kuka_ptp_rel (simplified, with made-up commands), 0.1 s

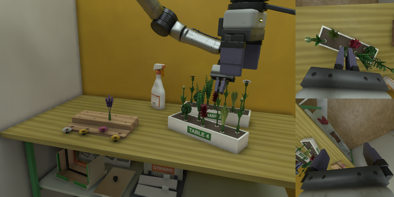R joints 76 -3 -99 50 -96 75 -125, 605 57 387, 0 0 -100, 0 -100 0, 94. L joints 5 48 -13 67 83 -75 -101, 397 495 215, 5 -50 -87, -99 -12 1, 9. Torso joints 722. Base. Camera 753 -421 454, -60 74 -28, 78 63 1

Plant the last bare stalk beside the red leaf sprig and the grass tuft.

L: PTP_REL {A1 0.43, A2 -0.31, A3 -0.17, A4 -0.80, A5 0.05, A6 -0.18, A7 -0.45}
L: GRIP(0.0)
